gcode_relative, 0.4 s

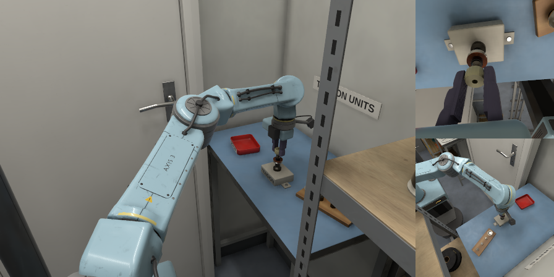R 595 437 103, -1 0 -100, 10 -100 0, 23. Camera 127 -249 609, 28 83 -49, 94 -35 -5

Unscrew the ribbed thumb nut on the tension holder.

G91 G1 X7.0 Y5.3 Z0.1 A0.1 B-0.5 C44.8 S0.1
